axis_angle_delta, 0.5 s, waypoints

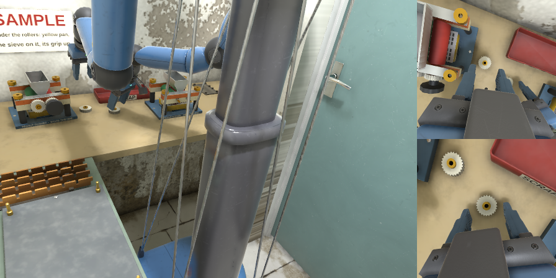R 515 103 43, 30 23 -93, 60 -80 0, 62. L 557 211 153, 37 5 -93, 15 -99 0, 40. Base. Camera -563 411 572, 70 -50 -51, -52 -85 12

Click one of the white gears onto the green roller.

right position: 0.8 0.6 -2.3; rotation: 0.35 0.01 -0.94 0.4
left position: 0.0 0.0 0.0
base: 0.0 0.0 0.0
